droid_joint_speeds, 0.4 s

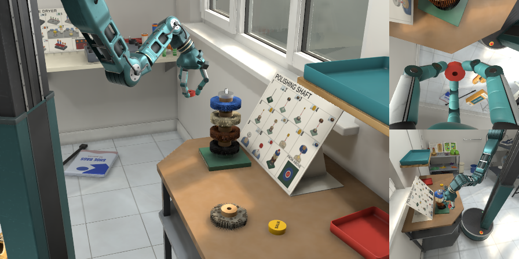R joints -68 25 92 -31 -90 -134, 306 414 211, 0 0 -100, -97 -25 0, 33, tips 0 -24 152, 22 13 152, -22 12 152. Torso joints 775. Base. Camera 578 -1120 749, -15 90 -40, 99 16 0

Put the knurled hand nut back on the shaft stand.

[0.35, 0.11, 0.50, 0.39, -0.28, -0.85, 0.88, 0.000, 0.000, 0.000, 0.000, 0.000, 0.000, 0.000, 0.000, 0.000, 0.000, 0.000, 0.000, 0.000]
